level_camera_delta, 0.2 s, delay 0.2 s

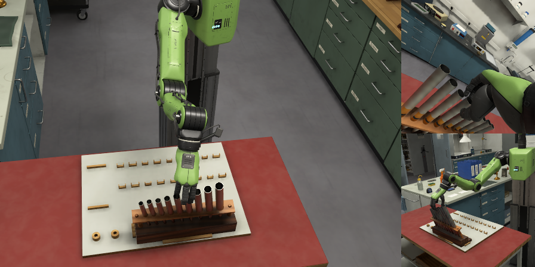R 24 1001 812, -9 100 0, -2 0 -100, 28, tips 15 25 125, 24 68 126, 7 69 126, -10 40 66. Base. Camera 2167, 4 68 73, 100 -6 0

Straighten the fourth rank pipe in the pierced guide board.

R500500500500500500488t500506500i500494500m500494500r500500500 B500500500
